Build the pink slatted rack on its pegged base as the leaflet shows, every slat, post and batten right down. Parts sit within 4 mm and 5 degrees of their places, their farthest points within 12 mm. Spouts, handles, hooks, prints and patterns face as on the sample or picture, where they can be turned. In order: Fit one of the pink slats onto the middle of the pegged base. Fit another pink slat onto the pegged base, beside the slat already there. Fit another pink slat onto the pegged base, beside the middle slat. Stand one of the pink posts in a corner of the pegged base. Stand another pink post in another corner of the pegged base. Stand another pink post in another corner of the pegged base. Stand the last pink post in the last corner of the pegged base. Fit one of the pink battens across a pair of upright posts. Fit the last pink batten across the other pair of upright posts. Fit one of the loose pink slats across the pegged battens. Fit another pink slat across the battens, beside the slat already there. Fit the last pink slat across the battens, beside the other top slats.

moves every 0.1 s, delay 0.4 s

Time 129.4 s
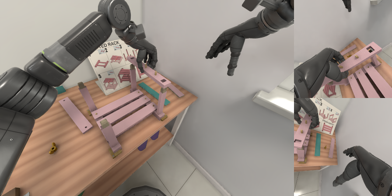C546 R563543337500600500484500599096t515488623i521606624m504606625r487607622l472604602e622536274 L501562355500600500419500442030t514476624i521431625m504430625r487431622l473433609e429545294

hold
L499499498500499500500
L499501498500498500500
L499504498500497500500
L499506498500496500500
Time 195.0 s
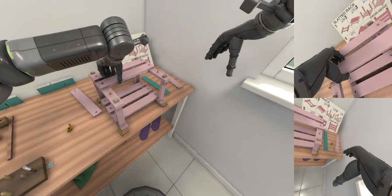C545 R563544338500600500484500599096t515488623i521606624m504606625r487607622l472604602e622536275 L467570350498600505562505422044t515483624i522424625m504424624r487424621l473428610e415532288

L499512499498500500500e499502500
L499505499499500500500t501478496i499513498m500507499r500503500e500497499
L499502498t500493499i500504500m500503500r500501500
L499500498500500500500t500501500i500499500m500500499r500499500l500499500
L500500497t500501500i500499500m500499500l500498500
L501500496t500501500i500498500m500498500r500498500l500497500
L501499496t500502500i500498500m500498500r500497500l500497500
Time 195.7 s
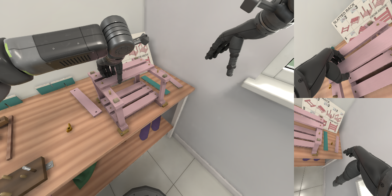C545 R563544337500600500484500599096t515488623i521606624m504606625r487607622l472604602e623536275 L467569349497600504562505422044t515483624i521424625m504424625r487424621l473428610e415530287

L500498497t500505500i500495500m500495500r500494500l500493500
L500495498t500504500m500495500r500494500l501492500
L498490498m500496500r500497500l500493500
L494484499500503500500m500499500l500495499
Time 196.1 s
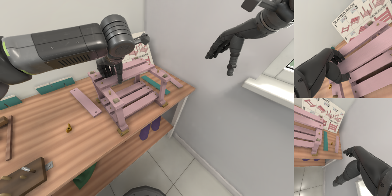C545 R564544337500600500484500599096t515488623i521606624m504606625r487607622l472604602e623536274 L467569348497600505562505422049t515485624i522421626m504421625r487422621l473426610e416530287

L487480499500506499500t500501500r500499500l500496499
L476481499499512499500
L466483499498517499500
L460485500498520500500
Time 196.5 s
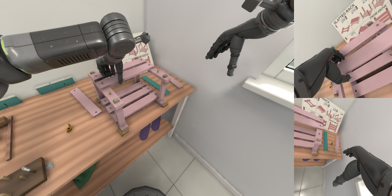C545 R564544337500600500484500599096t515488623i521606624m504606625r487607622l472604602e623536274 L467567348497600504562505422058t515489624i522417626m504416625r487416621l473417610e415528286

L458487500498521499500e462504477
L456490502499520499500e463506475
L453493504499520500500
L448498507500519501500
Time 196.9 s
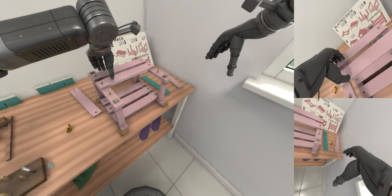C545 R564544337500600500484500599096t515488623i521606624m504606625r487607622l472604602e623536274 L455559348499600503543503410058t515490624i522417626m504416625r487415621l473414609e403528280

L445504509501519500500
L448512509502519500500
L456520508502519500500
L470531507500520501500
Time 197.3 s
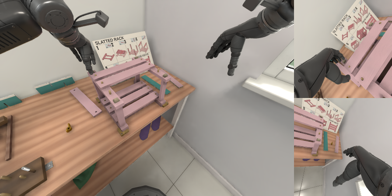C546 R564543337500600500484500599096t515488623i521606624m504606625r487607622l472604602e623536274 L440556349500600501520501402058t515490624i522417626m504417625r487415621l473414609e389531270

L481539506499521501500e490523492
L488544505499522501500e494521496
L489545504500521500500
L489546504499521500500
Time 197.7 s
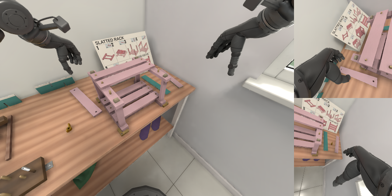C546 R564543337500600500484500599096t515488623i521606624m504606625r487607622l472604602e623536274 L420563354500600503491503400058t515490624i522417626m504417625r487415621l473414609e381541263

L489546504499521500500
L490545505499521500500
L490544504500521500500
L492541503500517500500
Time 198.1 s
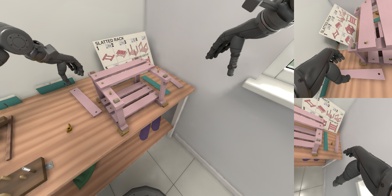C545 R564544337500600500484500599096t515488623i521606624m504606625r487607622l472604602e623536274 L416580356500600502465502406058t515490624i522417626m504417625r487415621l473414609e379550262

L494536502500513501500
L497526501500507501500e505509505
L499515499
L499506499
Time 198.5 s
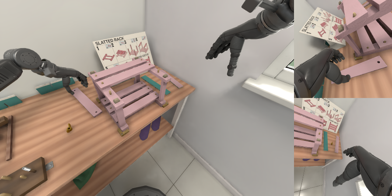C545 R564544337500600500484500599096t515488623i521606624m504606625r487607622l472604602e623536274 L412600358501600500439500421058t515490624i522417626m504417625r487415621l473414609e381560264

L500501499500500500500
L500499499
hold
hold
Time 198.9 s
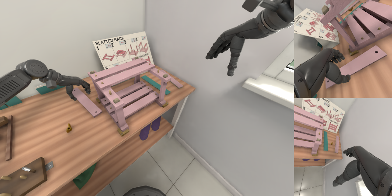C545 R564544337500600500484500599096t515488623i521606624m504606625r487607622l472604602e623536274 L411607358500600500434500425058t515490624i522417626m504417625r487415621l473414609e382562265

hold
hold
hold
L501499499
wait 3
L500503499
L500507499
L500513499
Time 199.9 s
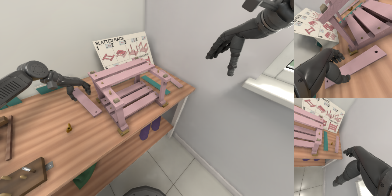C545 R564544337500600500484500599096t515488623i521606624m504606625r487607622l472604602e623536274 L411608358500600500434500425058t515490624i522417626m504417625r487415621l473414609e382562266

L500516499
L500517499
L500515499t500498500i499502500m500502500r500503500l500502500
L500510499t500495500m500501500
L500506499t500498500m500502500r500502500
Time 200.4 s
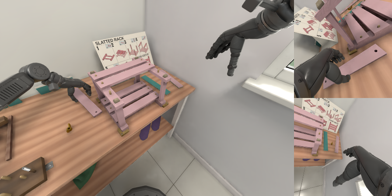C545 R564544337500600500484500599096t515488623i521606624m504606625r487607622l472604602e623536274 L411611358500600500434500425058t515490624i522417626m504417625r487415621l473414609e382564265

L500502499t500496500i500502500m500501500r500501500
Lt500501500i500501500
L499501499500500500500
Lt500498500i500503500m500502500r500503500l500504500
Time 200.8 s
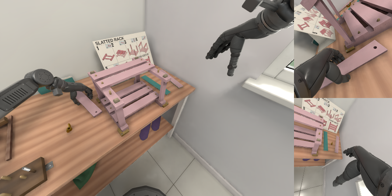C545 R564544337500600500484500599096t515488623i521606624m504606625r487607622l472604602e623536274 L411617358500600500434500425054t515487624i521419625m504418625r487418621l473416609e383567265

Lt500495500i500505500m500504500r500505500l500506500
Lm500504500r500505500l500506500
Li500505500m500504500r500505500l500506500
Lt500501500i500505500m500504500r500501500l500506500
Li500505500m500499500r500499500l500506500
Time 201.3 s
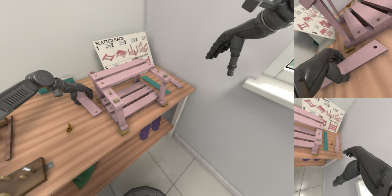C545 R564544337500600500484500599096t515488623i521606624m504606625r487607622l472604602e623536274 L411617358500600500434500425049t515485624i521421626m504421625r487422621l473421609e383567265

Lt500498500i500501500m500499500r501500500l500501500
Lt500488499i500504499m500501500r500501500
Lt501480497i500509498m500505499r500502500l500498500
Lt501476495i500513498m500507499r500503500
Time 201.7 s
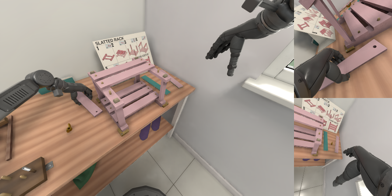C545 R564544337500600500484500599096t515488623i521606624m504606625r487607622l472604602e623536274 L411617358500600500434500425048t515486624i521423626m504423625r487423622l473428609e383567265

L500501499r500504499
Lt501477495i500513498m500508499l500501500
hold
hold
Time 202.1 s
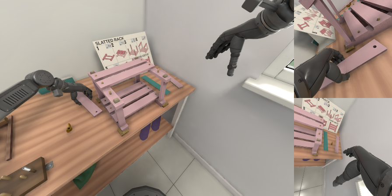C545 R564544337500600500484500599096t515488623i521606624m504606625r487607622l472604602e623536274 L411617358500600500434500425044t516483624i521424625m504423625r488423622l473427609e383567265

L500497499t501476495m500507498
L500492498
L499479495500499500500
L496467491500497500500
L493456484500495499500e486479486
L491450478499493499500
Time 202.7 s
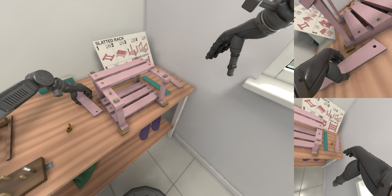C545 R564544337500600500484500599096t515488623i521606624m504606625r487607622l472604602e623536274 L411616358500600500434500425044t516483624i521424625m504424625r487424621l473427609e383567265

L490446475499492499500
L489445474499492499500
L489445473498492499500
L489445472498492499500e489478479
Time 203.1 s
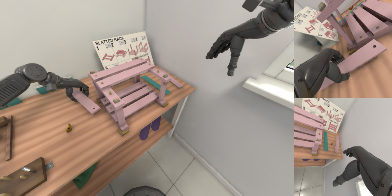C545 R564544337500600500484500599096t515488623i521606624m504606625r487607622l472604602e623536274 L409604354501600500438500422044t516483624i521424625m504424625r487424621l473427609e377559260

L489445473499492499500
L490447474499491499500
L498451478499490499500
L508459484498488500500
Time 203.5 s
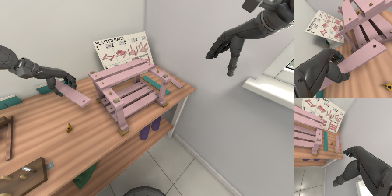C545 R564544337500600500484500599096t515488623i521606624m504606625r487607622l472604602e623536274 L405582344502600498447500415044t516483624i521424625m504424625r487424621l473427609e372551251

L527473495499485501500
L542485505499482502500e510484516
L553494512500480502500e516484526
L557496515500479502500e521482531
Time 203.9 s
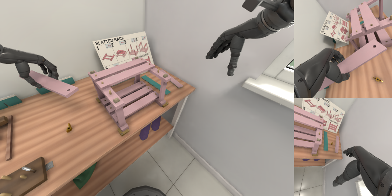C545 R564543337500600500484500599096t515488623i521606624m504606625r487607622l472604602e623536274 L403562335503600498458499409044t516483624i521424625m504424625r487424621l473427609e370544247

L560498515500479502500
L560497515500479502500
L559497515501479502500
L558497515501478502500
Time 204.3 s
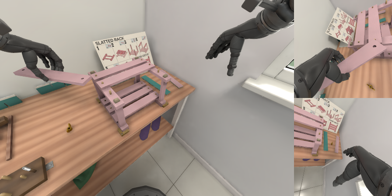C545 R564544337500600500484500599096t515488623i521606624m504606625r487607622l472604602e623536274 L419557337502600497482498402044t516483624i521424625m504424625r487424621l473427609e376538255

L558497515500478502500e552479538
L558498515500479502500e560480536
L558497514501479502500e564482531
L558498512501479501500t500476495i499513498r501503500e570487529
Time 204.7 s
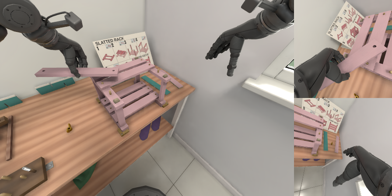C545 R564544337500600500484500599096t515488623i521606624m504606625r487607622l472604602e623536274 L443556343499600498511498401044t516483624i521424625m504424625r487424621l473427609e391531272

L557500506501480500500e565492521
L554503499502483499500e560494515
L548506491503487498500e546491506
L538509487503491498500e533492502
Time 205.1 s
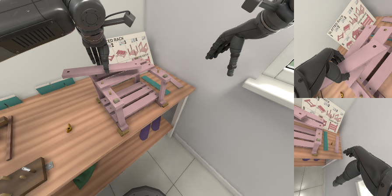C545 R564544337500600500484500599096t515488623i521606624m504606625r487607622l472604602e623536274 L466556349497600497540499408044t516483624i521424625m504424625r487424621l473427609e416523285

L524509489502495498500
L511507493501497499500
L503505497
hold
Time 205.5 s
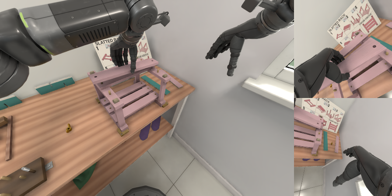C546 R564543337500600500484500599096t515488623i521606624m504606625r487607622l472604602e622536274 L486557349499600499559500419044t516483624i520424625m504424625r488424622l473427609e435520288

hold
hold
hold
hold
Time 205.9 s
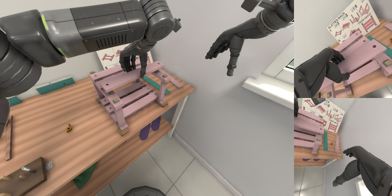C545 R563544337500600500484500599096t515488623i521606624m504606625r487607622l472604602e623536274 L491560347500600500562501422044t516483624i520424625m504424625r488424622l473427609e438521289

L498499498
hold
hold
L499499499
hold
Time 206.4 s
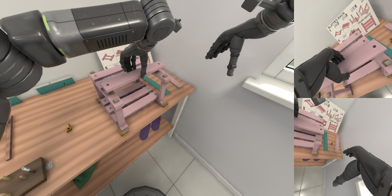C545 R563544337500600500484500599096t515488623i521606624m504606625r487607622l472604602e623536274 L491560347500600500562500422044t516483624i520424625m504424625r488424622l473427609e437521289

hold
L499501499
L499503498
L499506498t499476495
L499507499501500499500
L499507499
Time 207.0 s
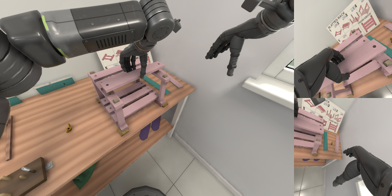C545 R563544337500600500484500599096t515488623i521606624m504606625r487607622l472604602e623536274 L491561347500600500562500422044t516483624i520424625m504424625r488424622l473427609e437521289

L499506499
L499506499
L499507499
L499506499
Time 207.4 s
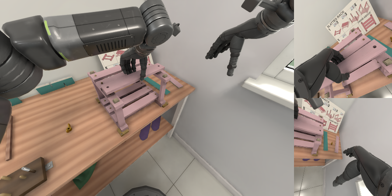C545 R563544337500600500484500599096t515488623i521606624m504606625r487607622l472604602e623536274 L491564347500600501562500421044t515483624i520424625m504424625r488424622l473427609e436523289

L499504499
L499501499
hold
hold
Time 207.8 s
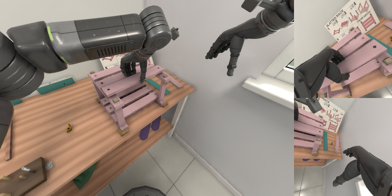C545 R563544337500600500484500599096t515488623i521606624m504606625r487607622l472604602e623536274 L491567347500600501562500422044t515483624i520424625m504424625r488424622l473427609e436524290

L499501498t501473493i500514497m501508498
L499504498t501471493i500515497r500504499
L500508498500501500500
L500511498
L500514497
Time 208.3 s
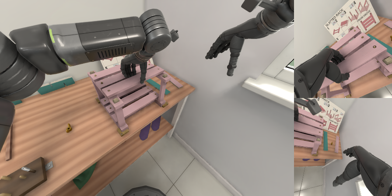C545 R563544337500600500484500599096t515488623i521606624m504606625r487607622l472604602e623536274 L491567347500600501562500422044t515483624i520424625m504424625r488424622l473427609e436524290

L500519497
L500520498t502471493i500516497r500503500
L500521498497500499500e500506502
Le499507502
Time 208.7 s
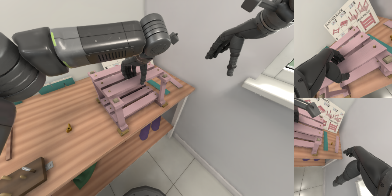C545 R563544337500600500484500599096t515488623i521606624m504606625r487607622l472604602e622536275 L491569347500600503562502421044t515483624i521424625m504424625r488424621l473427609e435526291

L499521499
hold
hold
hold
